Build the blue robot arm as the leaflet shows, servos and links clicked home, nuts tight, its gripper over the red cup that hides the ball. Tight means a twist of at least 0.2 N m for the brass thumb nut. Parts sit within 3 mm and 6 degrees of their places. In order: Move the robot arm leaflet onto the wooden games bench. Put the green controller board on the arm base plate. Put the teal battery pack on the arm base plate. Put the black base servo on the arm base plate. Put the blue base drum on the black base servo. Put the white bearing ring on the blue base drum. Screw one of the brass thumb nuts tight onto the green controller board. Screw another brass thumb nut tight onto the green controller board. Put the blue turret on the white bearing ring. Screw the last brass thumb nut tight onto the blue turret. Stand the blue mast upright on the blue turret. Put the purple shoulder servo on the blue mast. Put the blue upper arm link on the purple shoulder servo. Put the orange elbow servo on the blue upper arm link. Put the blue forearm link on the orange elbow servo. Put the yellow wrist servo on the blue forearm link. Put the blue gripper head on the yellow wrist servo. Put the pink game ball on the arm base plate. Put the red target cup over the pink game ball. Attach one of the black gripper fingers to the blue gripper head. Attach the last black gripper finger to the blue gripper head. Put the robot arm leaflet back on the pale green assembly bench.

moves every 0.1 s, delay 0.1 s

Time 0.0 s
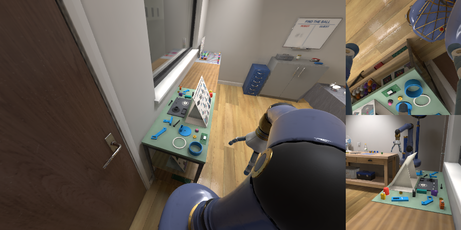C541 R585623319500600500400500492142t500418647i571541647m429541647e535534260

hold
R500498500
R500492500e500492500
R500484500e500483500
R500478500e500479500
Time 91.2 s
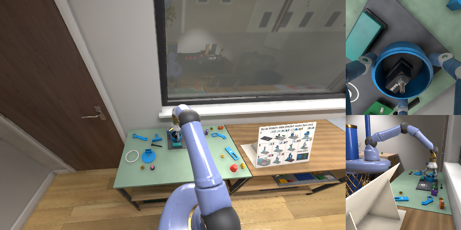C541 R507695406499600500475500597087t500447647i545525647m456524646e517587339

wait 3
Rt500502500i497498500m502499500
Rt500499500i501500500m499500500
Ri501501500m499501500
Rt500498500i502501500m499501500
Rt500498500i502501500m498501500
Rt500496500i503502500m497502500
Rt500494500i507504500m492505500
Rt500496500i506504500
Rm496503500
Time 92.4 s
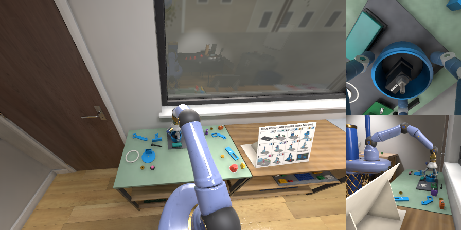C541 R507695406499600500474500597101t500440647i551528647m450528646e517587339

hold
hold
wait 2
R501491500
R501482500
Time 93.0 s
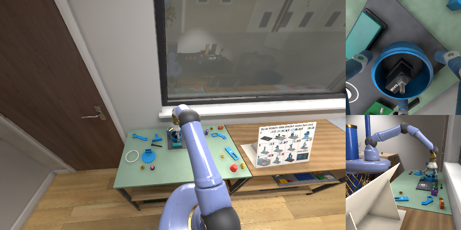C541 R507695406499600500474500597105t500440647i553530647m448530646e517587339

R500478500
R500481500
R500489500
hold
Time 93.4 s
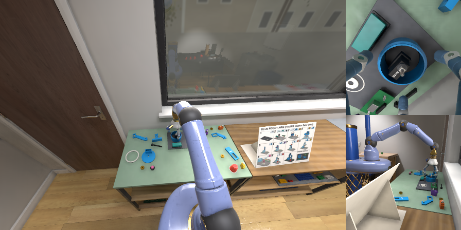C541 R507686406499600500475499597105t500440647i553530647m448530646e517582337

R500499500
hold
R499499499t500498500i501501500m499501500
R491496496500499500500m498501500
R481492491500497500500t500498500i501501500
R469493484500494500500i501501500
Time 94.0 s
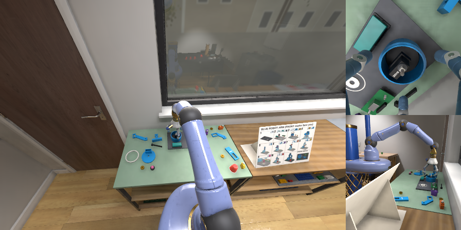C541 R505685405499600500474500597107t500438647i553531647m447531646e517581336

R459497479500492500500
R451499476500489500500
R447499474500487500500
R447499473500487500500
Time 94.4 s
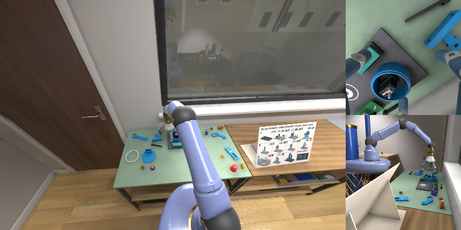C541 R489684397499600500463499593109t500437647i554531647m446531646e509577332

R447500473500486500500
R447501473500485500500
R447500474500485500500
R447500474500485500500
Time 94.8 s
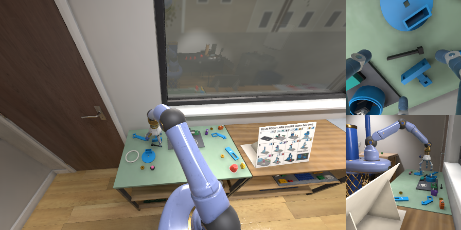C541 R465684385499600501444499583109t500437647i554531647m446531646e498576326

R447500474500486500500
R449500474500487500500
R452501475500489500500
R457502478500491500500
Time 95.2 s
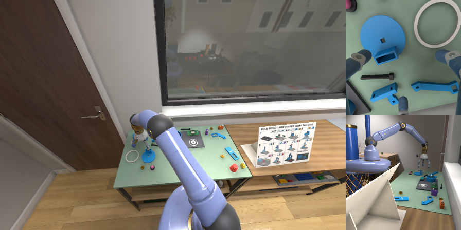C541 R442684374500600500427500569109t500437647i554531647m446531646e488579321

R463503482500492500500
R469505485500494501500
R476509488500496501500
R487512493
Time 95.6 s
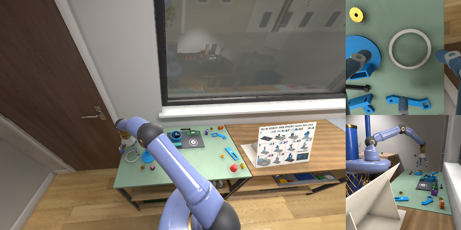C541 R426685365500600500420500560109t500437647i554531647m446531646e479585317

R496513498500499500500
R500508500
hold
R500500500
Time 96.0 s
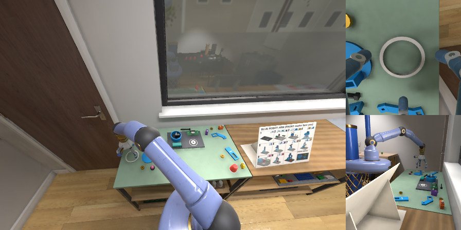C541 R422690364500600500418500558109t500437647i554531647m446531646e477590317

hold
R500502500
R501511500
R502521499
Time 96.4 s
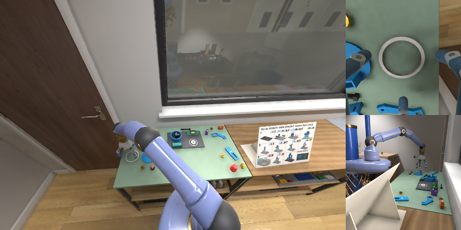C541 R422691364500600500418500558109t500437647i554531647m446531646e477590317

R502525499
R501524499
R501519500
R501513500
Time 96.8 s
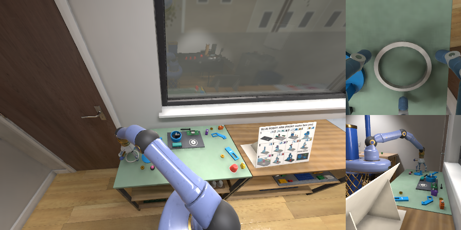C541 R422701363500600500418500558109t500437647i554531647m446531646e475596318

R501506500
hold
hold
Rt500504500i498498500m503498501
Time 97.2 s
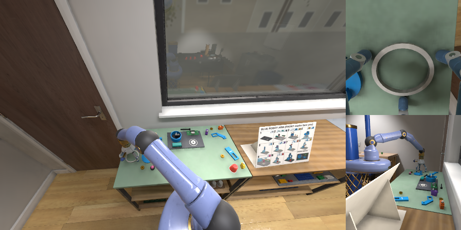C541 R422703364500600501418499558109t500437647i554532647m446531646e475597319

Rt500509500i493496500m508496501
Rt500512500i490494500m511494500
R500503499i489494500m511494500
Rt500506500i495497500m509495500
Rt500497500m503498500
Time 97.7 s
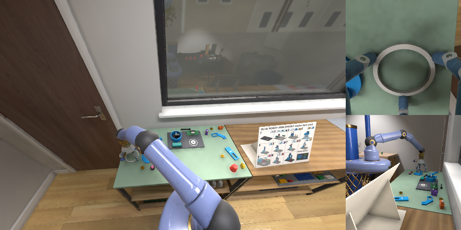C541 R422703364500600501418499558096t500446647i549529646m451528646e475597319

Rt500501500i492495500m507496500
R501501499t500501500
R501491499t500505500i490494500m510496500
R503478501499501500500
R512467506500503500500t500506500
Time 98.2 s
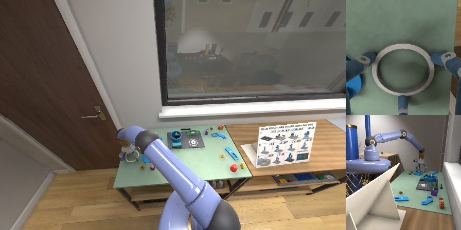C541 R423702363500600501418500558095t500444647i548527646m452527646e476596318

R524464511500506500500i491496500m508496500
R537470518499509500500
R546479523499510499500
R550485525500512499500
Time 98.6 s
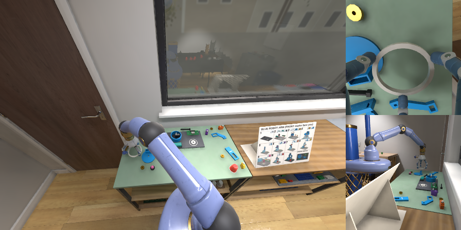C541 R432688368499600501424499564095t500444647i548527646m452527646e483584319

R552488525500513500500
R552490525500513500500
R552491526499513499500
R551492526499514499500i492494500e520494508
